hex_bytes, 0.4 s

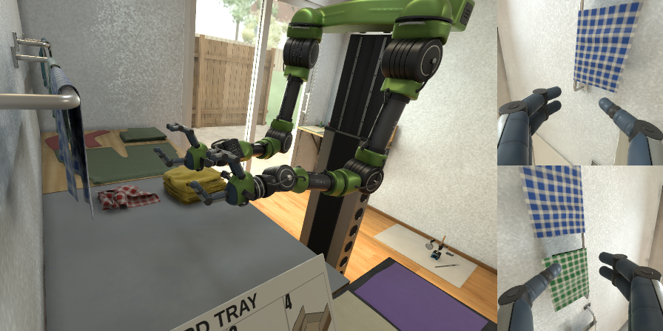R -206 223 704, -68 -53 -50, 43 -85 31, 55, tips 0 -36 146, 12 36 147, -12 35 147. L -66 224 515, -68 -52 -51, -42 85 -31, 55, tips 0 36 145, 12 -36 146, -12 -35 147. Base. Camera 1382, 4 36 93, 99 -12 0

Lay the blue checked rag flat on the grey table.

8057397848008008008FD8008008008008008008008008007FA8C7787800800800907800800800800800800800800800800800800
